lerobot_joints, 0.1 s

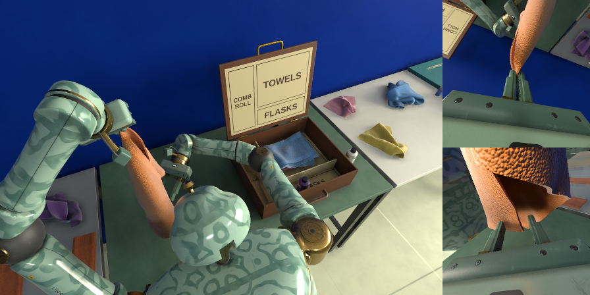R joints 104 10 -88 65 -50 99 -119, 483 90 150, -71 65 -28, 67 74 0, 46. L joints 162 26 -70 79 163 -146 -56, 455 127 522, 62 -15 -77, 2 99 -17, 4. Torso joints 157. Base. Camera -30 48 924, 62 -22 -75, -38 -92 -5
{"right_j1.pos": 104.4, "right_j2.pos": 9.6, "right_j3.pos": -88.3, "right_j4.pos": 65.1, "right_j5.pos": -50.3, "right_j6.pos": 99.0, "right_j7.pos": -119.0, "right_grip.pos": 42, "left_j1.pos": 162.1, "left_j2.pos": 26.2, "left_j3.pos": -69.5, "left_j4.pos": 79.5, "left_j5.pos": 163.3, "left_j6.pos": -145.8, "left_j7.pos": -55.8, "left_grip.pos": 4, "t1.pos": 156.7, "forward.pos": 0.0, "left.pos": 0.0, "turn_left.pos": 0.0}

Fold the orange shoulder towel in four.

{"right_j1.pos": 104.4, "right_j2.pos": 9.7, "right_j3.pos": -88.2, "right_j4.pos": 65.4, "right_j5.pos": -50.3, "right_j6.pos": 98.8, "right_j7.pos": -118.8, "right_grip.pos": 20, "left_j1.pos": 162.1, "left_j2.pos": 26.2, "left_j3.pos": -69.5, "left_j4.pos": 79.5, "left_j5.pos": 163.3, "left_j6.pos": -145.8, "left_j7.pos": -55.9, "left_grip.pos": 3, "t1.pos": 156.7, "forward.pos": 0.1, "left.pos": 0.0, "turn_left.pos": 0.0}
